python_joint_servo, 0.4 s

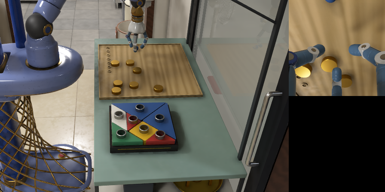R joints -48 45 -28 94 26 48 53, 501 239 919, 0 -1 -100, 72 -69 0, 46, tips 0 -31 147, 27 15 146, -27 16 147. Torso joints 585. Base. Camera 311 -1436 1796, 12 81 -58, 99 -11 5
arm.servo_j([-0.846, 0.778, -0.493, 1.646, 0.457, 0.839, 0.922])
arm.gripper.move(0.046)
arm.move_thumb(0.000, -0.031, 0.147)
arm.move_index(0.027, 0.015, 0.146)
arm.move_middle(-0.027, 0.016, 0.147)
torso.move(0.585)
base.move(0.000, 0.000, 0.000)

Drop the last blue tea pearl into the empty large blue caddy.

arm.servo_j([-0.910, 0.941, -0.462, 1.389, 0.470, 0.917, 1.085])
arm.gripper.move(0.047)
arm.move_index(0.027, 0.016, 0.146)
arm.move_middle(-0.028, 0.016, 0.147)
